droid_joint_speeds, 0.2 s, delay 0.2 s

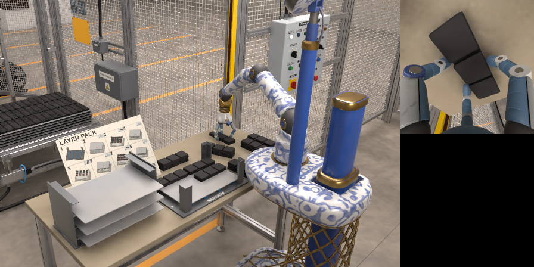R joints 24 64 11 68 -14 49 -38, 619 -177 797, 1 0 -100, 88 47 1, 69, tips 0 -41 146, 40 23 147, -36 20 147. Torso joints 554. Base. Camera -773 1329 1773, 66 -62 -43, -68 -73 1

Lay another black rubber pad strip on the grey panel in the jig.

[0.01, -0.18, 0.02, 0.07, 0.02, 0.11, 0.00, 0.69, 0.000, 0.014, -0.007, -0.016, -0.010, -0.002, 0.014, 0.001, -0.002, 0.000, 0.000, 0.000, 0.00]
